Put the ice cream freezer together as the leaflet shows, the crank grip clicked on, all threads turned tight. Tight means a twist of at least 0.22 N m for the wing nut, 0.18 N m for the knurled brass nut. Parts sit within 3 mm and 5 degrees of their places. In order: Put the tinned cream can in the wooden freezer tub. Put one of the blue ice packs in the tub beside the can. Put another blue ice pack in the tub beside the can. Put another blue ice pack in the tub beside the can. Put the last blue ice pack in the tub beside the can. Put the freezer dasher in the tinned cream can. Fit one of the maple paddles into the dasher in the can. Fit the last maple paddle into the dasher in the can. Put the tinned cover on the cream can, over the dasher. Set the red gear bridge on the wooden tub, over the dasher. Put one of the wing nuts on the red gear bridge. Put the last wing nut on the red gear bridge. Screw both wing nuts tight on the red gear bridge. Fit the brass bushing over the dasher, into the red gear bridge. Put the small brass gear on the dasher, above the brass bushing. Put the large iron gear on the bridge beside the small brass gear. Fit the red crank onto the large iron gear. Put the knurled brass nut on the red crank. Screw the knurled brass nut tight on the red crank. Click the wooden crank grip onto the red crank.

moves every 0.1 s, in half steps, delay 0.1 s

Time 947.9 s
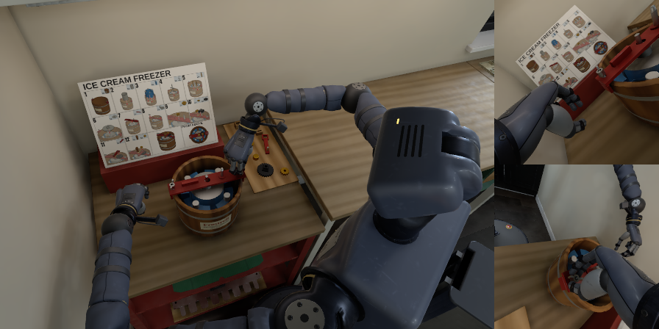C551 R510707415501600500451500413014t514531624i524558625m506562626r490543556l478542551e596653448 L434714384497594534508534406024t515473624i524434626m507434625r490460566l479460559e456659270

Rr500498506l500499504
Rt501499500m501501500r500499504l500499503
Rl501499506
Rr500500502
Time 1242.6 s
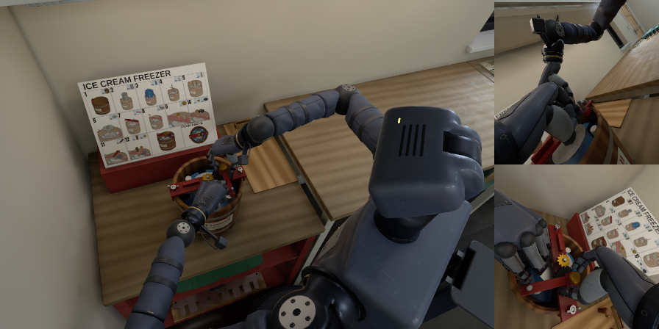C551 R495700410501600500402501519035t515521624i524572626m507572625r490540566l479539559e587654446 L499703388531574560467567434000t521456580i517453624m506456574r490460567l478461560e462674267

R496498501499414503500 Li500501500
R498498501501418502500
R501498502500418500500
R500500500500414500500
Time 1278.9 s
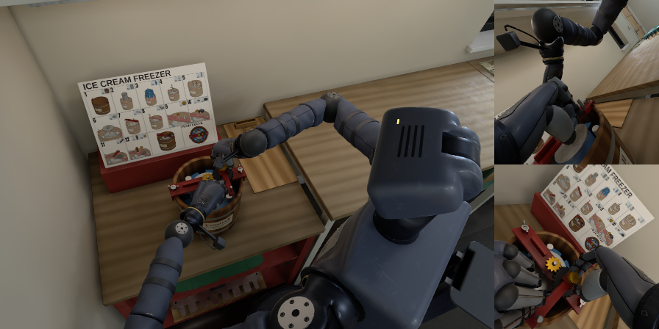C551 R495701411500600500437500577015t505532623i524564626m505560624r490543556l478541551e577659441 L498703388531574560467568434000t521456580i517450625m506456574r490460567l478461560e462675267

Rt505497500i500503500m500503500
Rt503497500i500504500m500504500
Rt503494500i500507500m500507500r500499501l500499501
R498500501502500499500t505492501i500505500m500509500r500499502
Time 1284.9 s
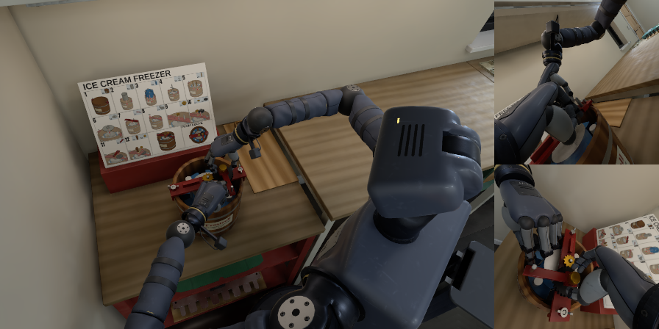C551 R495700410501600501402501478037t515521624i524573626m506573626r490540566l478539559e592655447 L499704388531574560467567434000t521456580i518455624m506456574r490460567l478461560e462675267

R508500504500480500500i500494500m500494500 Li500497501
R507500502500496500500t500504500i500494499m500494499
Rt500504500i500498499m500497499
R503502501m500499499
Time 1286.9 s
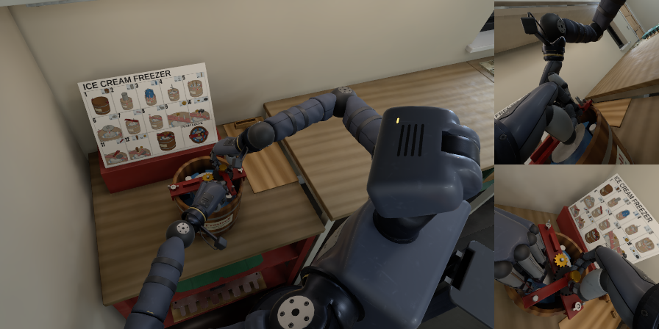C551 R496700410500600500413500549018t516533623i524566625m506567625r490540558l479540553e585656445 L499704388531574560467567434000t521456580i517451625m506456574r490460567l478461560e462675267

R502500499500536500500
R502500499500524500500i498488496r499501499l500501499
hold
hold
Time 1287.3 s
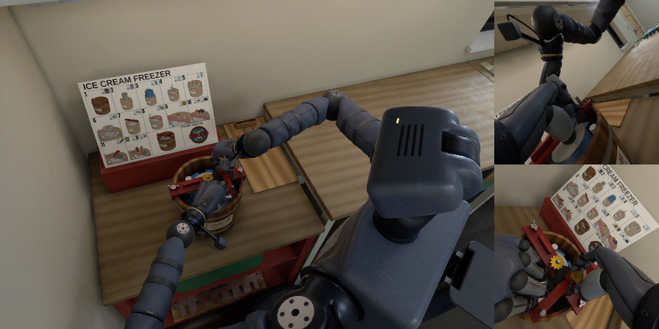C551 R496700410499600500426499568018t513533623i524565625m506567625r490541556l478541551e579658442 L499704388531574560467567434000t521456580i517452625m506456574r490460567l478461560e462675267

Rt507522492r500502499
hold
Rt504511497i499494499m500494498r500501500
Rt500500499i500500501m500499500r500499500
Rt500499500i500502500m500501500
R503500501t500498500i500503500m500502500r500499500
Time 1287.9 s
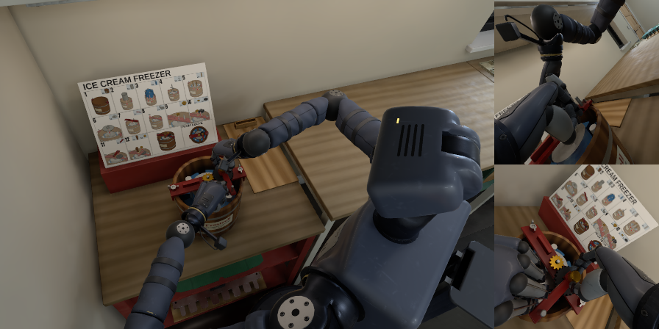C551 R496700410499600500427500568021t512531623i525566626m506569626r490542556l478542551e579657442 L499704388531574560467567434000t521456580i517452625m506456574r490460567l478461560e462675267

Rt500497500i499504499m500503499
Rt501491500i499506499m500506499r500499502l500499501
Rt502491501i499507500m500505500r500499503l500499503
Rm500501500r500499507l501497504 L500500500
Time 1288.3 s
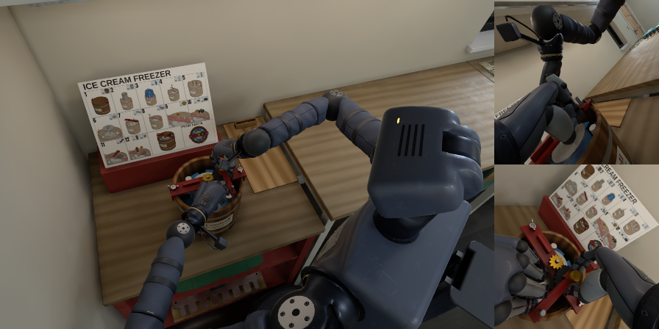C551 R496700410500600500427500568032t513526624i524571625m506573625r490541557l478541551e579657442 L499704388531574560467567434000t521456580i517452625m506456574r490460567l478461560e462675267

Ri500500501l501499506
Ri500498500l500500504
R498500501t501499500r500500502l500500503e498492501
R495498504r500500502l500500502
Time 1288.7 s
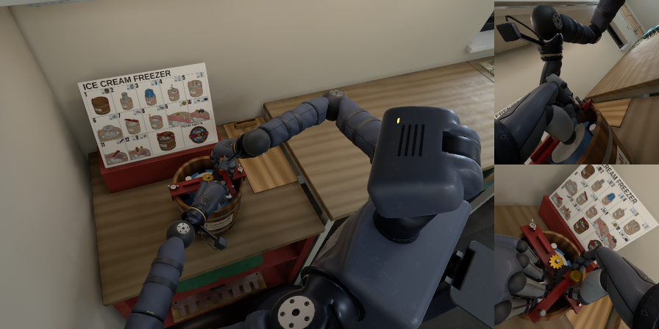C551 R496700410500600500426500568037t514521624i524573625m506573625r490540563l478540557e579657442 L499704388531574560467567434000t521456580i517452625m506456574r490460567l478461560e462675267

R493498504499478498500r500500502
R497500503499438498500r500500502l501500502
R501500502500410500500
R504500501501402502500e561486519
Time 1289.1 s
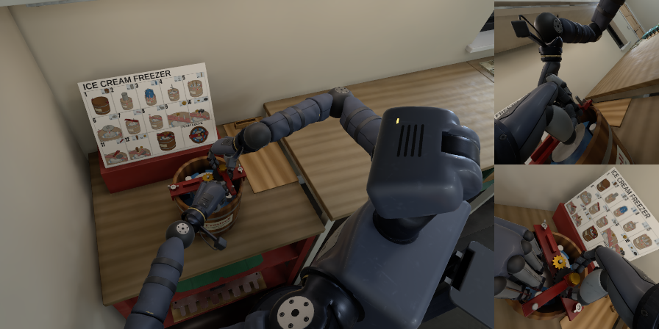C551 R495700411501600500410501543037t515521624i524573625m506573625r490540566l479539559e583656444 L499704388531574560467567434000t521456580i517452625m506456574r490460567l478461560e462675267

R503500501501406502500e543474515
R500500500498412501500
R498498501498422501500t500504500i500496500m500496500 Li500501500
R503498501499450503500t500505500
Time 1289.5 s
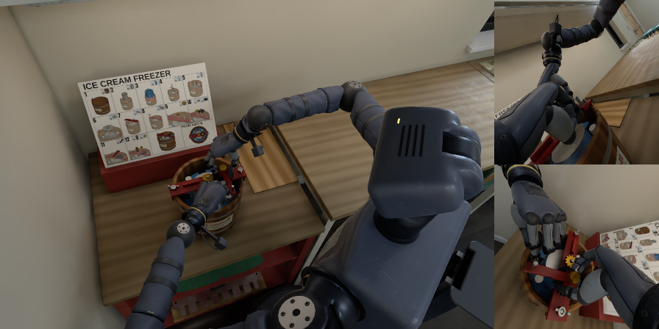C551 R495700410501600500403501478037t515521624i524572625m506573625r490540566l479539560e592652447 L499704388531574560467567434000t521456580i517452625m506456574r490460567l478461560e462675267

R508500504t500505500i500496500m500496500
R508500504t500504500i500496500m500496500 Li500499500
Rt500504500i500496500m500496500
Rt500504500i499500500m500501500
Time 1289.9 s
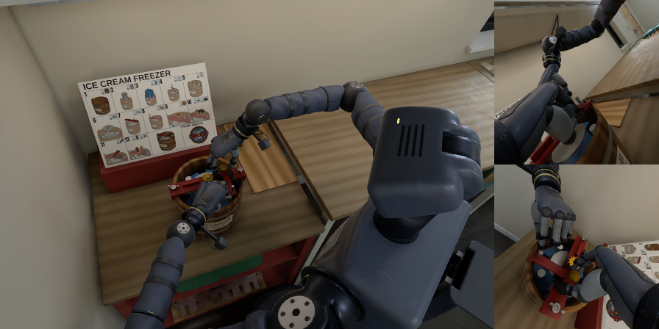C551 R496700411500600500407500463026t515527624i524568626m506568625r490540566l479539560e593652447 L499704388531574560467567434000t521456580i518454624m506456574r490460567l478461560e462675267

R502500499500502500500t500504500i500501500m500501500 Li500498501
R503500501500516500500t500504500 Li500498501
R503500501500530500500t500504500
R502500499500536500500t500504500e503492501
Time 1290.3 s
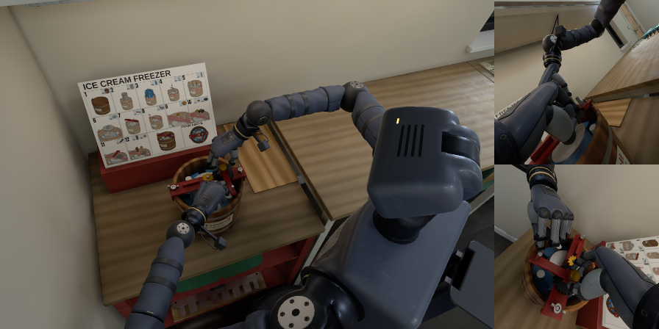C551 R496700411500600500403500474023t515532624i524570626m506570626r490540566l479539560e594652447 L499704388531574560467567434000t521456580i518453624m506456574r490460567l478461560e462675267

R502500499500536500500t500504500
R504500499502538499500t500505499i499496499m500496499 Li499499500
R504500499499538498500t502517493i499489497m499489496r500500498l500500498
R504500499500538500500t504528487i498483495m499481493r500500497l500500497
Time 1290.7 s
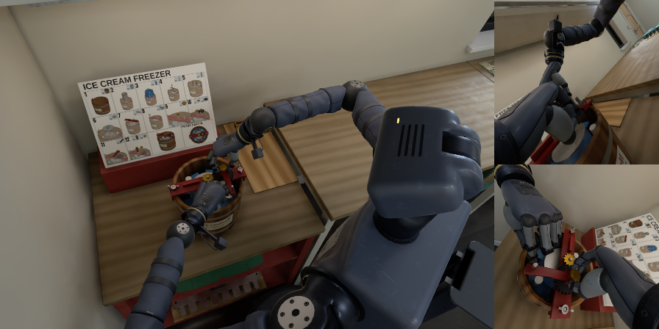C551 R496700410500600500400500501022t514534624i524569625m507573626r490540566l479539560e593652447 L499704388531574560467567434000t521456580i517454624m506456574r490460567l478461560e462675267

R504500501500538500500t505532484i497482494m499478491
R505498503500538500500t507531485i497484495r500500497l501500497
R505498503501538497500r500500497e477498495
R505498503501540497500t511531485m497477490l501501498
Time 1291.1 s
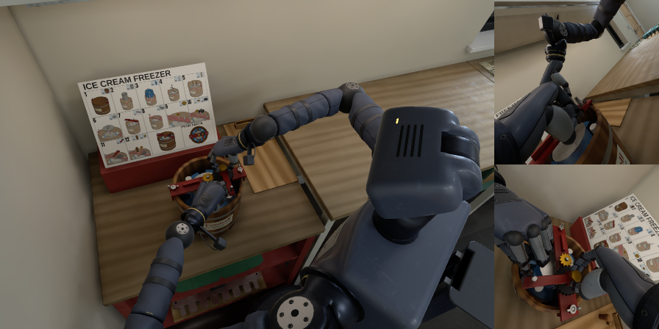C551 R496701410499600500403499525020t510535623i524567625m508573626r490540562l479539556e591653447 L498704388531574560467567434000t521456580i518455624m506456574r490460567l478461560e462675267

R505498503499540498500m497476490r500500497l500500498
R504498501499540498500
R501496497499538498500t512529486i496482494m501487495r500501497l500500498
R501496497501538497500e465494491
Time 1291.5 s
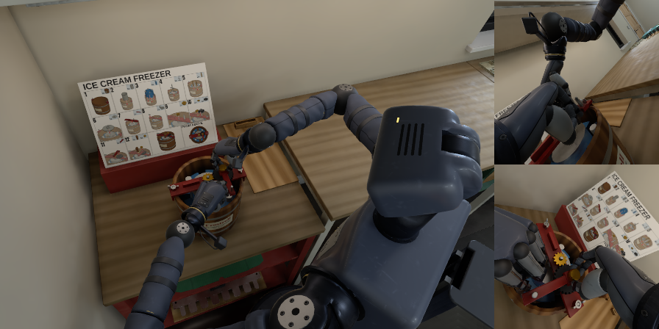C551 R497701410499600500414499551014t509538622i526568625m505565624r490540559l479539554e586654445 L498704388531574560467567434000t521456580i518455624m506456574r490460567l478461560e462675267

R503496497501536497500t516529486i495482494l500501498
R504496499499524498500r499501498
Li499496501
Rt519529486r499501499l500501499
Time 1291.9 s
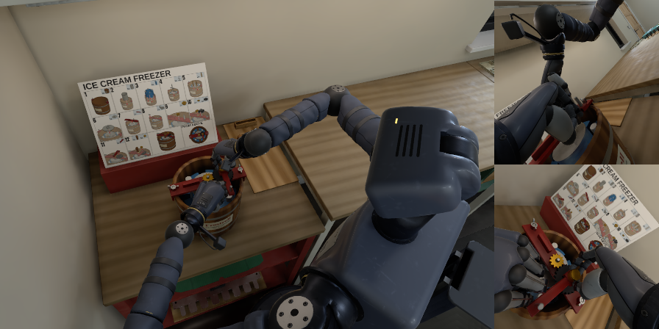C551 R496701410500600500425500567014t507538622i527567625m506567624r490541557l479540552e580654444 L498704388531574560467567434000t521456580i518455623m506456574r490460567l478461560e462675267

Li499495502
Rt516522491i495486496m500489496
Rt506508498i498495499m500496499
Rt500499500i500501500m500501500l500499500 Li499494502
Rt500498500i500502500m500502500 Li499494502
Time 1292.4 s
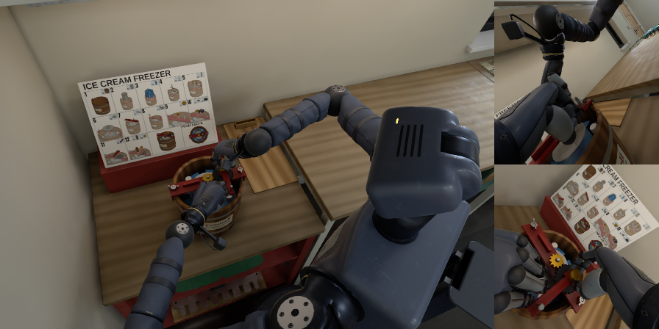C551 R497701410500600500425500566015t508538623i528567625m506567624r490542556l478541551e580654444 L498704388531574560467567434000t521456580i517454624m506456574r490460567l478461560e462675267

Rt500497500i500503500m500503500
Rt500496500i499503500m500504500
Rt503487501i498507499m500508500r500500503l501500502
Rt505487501i496507499m500506500r500499504l501499505 Li500501500
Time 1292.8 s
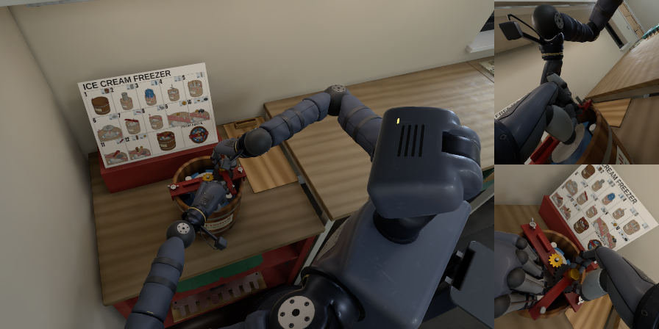C551 R497700410500600500426500567023t507534623i528572626m506572625r490542556l478540551e580653443 L499704388531574560467567434000t521456580i517449626m506456574r490460567l478461560e462675267

Rt506490501i497503500m500501500r500499507l501499504 Li500502499
Ri498498501m500497501l501498503 Li501503499
Rt503498501i499495501r500499505l501500504
R492500503r500500502l500501503 Li500502500
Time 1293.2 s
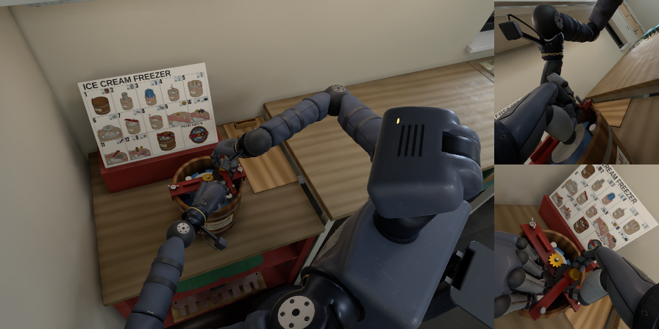C551 R497700410500600500426500567038t514522624i524576626m506574625r490541563l479539556e579653443 L499704388531574560467567434000t521456580i517451625m506456574r490460567l478461560e462675267

R487500504500494500500r500500502l500501503
R489500504500462500500 Li500501500
R496500501500426500500
R503500501500410500500
